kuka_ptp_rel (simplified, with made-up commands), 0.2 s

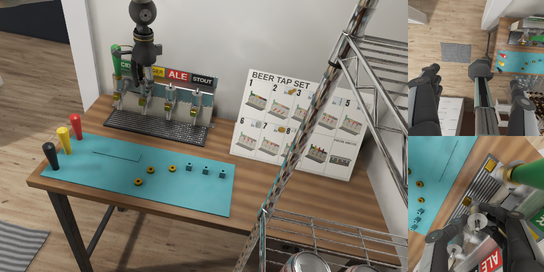R joints 86 28 -107 57 -73 6 83, 646 -277 179, -1 -1 -100, 78 62 -1, 33, tips 0 -23 145, 23 14 144, 0 28 147, -23 13 144. L joints 143 19 -128 93 -72 48 -115, 537 145 543, 0 0 -100, 0 -100 0, 126, tips 0 76 145, 23 -74 147, 0 -74 147, -23 -74 147. Torso joints 898. Base. Camera -111 -552 671, 75 5 -66, 17 -98 12

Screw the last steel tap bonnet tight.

R: PTP_REL {A1 1.17, A2 -0.56, A3 -2.93, A4 0.16, A5 1.48, A6 1.89, A7 -14.54}
R: GRIP(39.4)
R: SET_thumb({thumb_x 0.0, thumb_y -5.1, thumb_z 0.0})
R: SET_index({index_x 0.0, index_y 4.8, index_z 1.0})
R: SET_middle({middle_x 0.0, middle_y 4.4, middle_z 0.0})
R: SET_ring({ring_x 0.0, ring_y 4.8, ring_z 1.0})
